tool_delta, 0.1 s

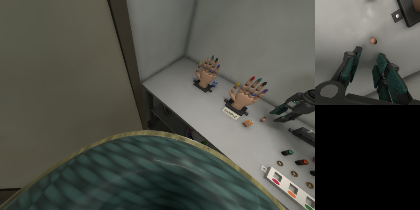R 649 534 291, 0 100 0, 10 0 100, 35. Camera 1366, 0 83 56, 100 0 0

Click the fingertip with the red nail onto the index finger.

R503501505500500499500
